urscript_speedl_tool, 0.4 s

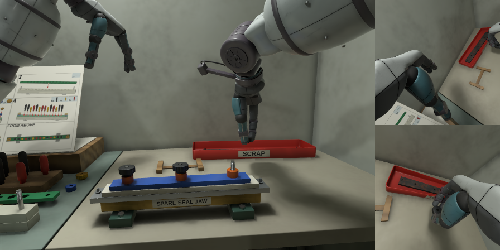R 160 144 609, 1 100 0, 44 0 90, 19, tips 21 37 153, 34 77 155, 9 77 154. L -217 -70 660, 0 100 0, -53 0 -85, 119, tips 21 14 152, 30 -130 154, 6 -130 154. Base. Camera 242, -1 17 98, 100 3 0

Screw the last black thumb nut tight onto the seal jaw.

speedl(in_tool([-0.025, -0.154, -0.081, 0.01, 0.01, -0.37]), a=5) # right
rq_move(245) # right
set_thumb([0.000, 0.000, 0.000]) # right
set_index([0.000, 0.000, 0.000]) # right
set_middle([0.000, 0.000, 0.000]) # right
speedl(in_tool([0.000, 0.000, 0.000, 0.00, 0.00, 0.00]), a=5) # left
rq_move(0) # left
set_thumb([0.000, 0.000, 0.000]) # left
set_index([0.000, 0.000, 0.000]) # left
set_middle([0.000, 0.000, 0.000]) # left
set_base([0.000, 0.000, 0.000])
